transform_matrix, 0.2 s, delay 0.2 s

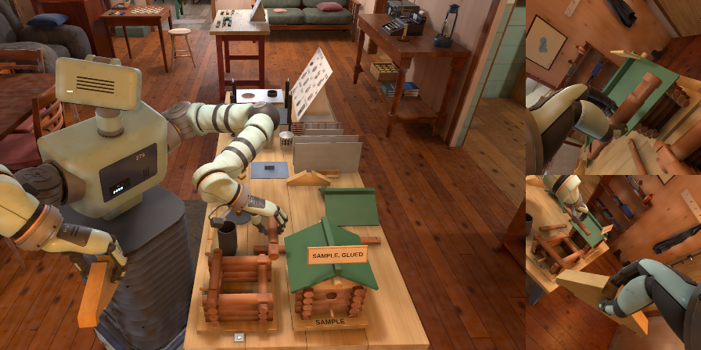R 528 -293 380, 0 0 -100, 71 70 0, 20, tips 13 22 104, 18 54 105, 3 54 105. L 578 91 210, 14 21 -97, -78 -58 -24, 20, tips 13 -24 104, 18 -57 105, 3 -57 105. Base. Camera 960 -430 836, -51 64 -58, 79 62 0
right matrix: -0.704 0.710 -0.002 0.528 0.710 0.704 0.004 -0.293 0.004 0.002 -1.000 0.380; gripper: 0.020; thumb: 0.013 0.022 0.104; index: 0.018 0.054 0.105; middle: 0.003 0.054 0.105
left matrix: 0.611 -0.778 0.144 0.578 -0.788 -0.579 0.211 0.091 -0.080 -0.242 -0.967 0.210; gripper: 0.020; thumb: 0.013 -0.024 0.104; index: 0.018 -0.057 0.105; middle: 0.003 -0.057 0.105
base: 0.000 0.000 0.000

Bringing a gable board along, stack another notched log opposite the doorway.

right matrix: -0.704 0.710 -0.002 0.529 0.710 0.704 0.003 -0.292 0.004 0.001 -1.000 0.380; gripper: 0.005; thumb: 0.013 0.034 0.101; index: 0.018 0.047 0.103; middle: 0.004 0.050 0.104
left matrix: 0.638 -0.757 0.140 0.590 -0.767 -0.607 0.208 0.035 -0.072 -0.240 -0.968 0.142; gripper: 0.005; thumb: 0.014 -0.039 0.100; index: 0.017 -0.048 0.102; middle: 0.003 -0.050 0.103
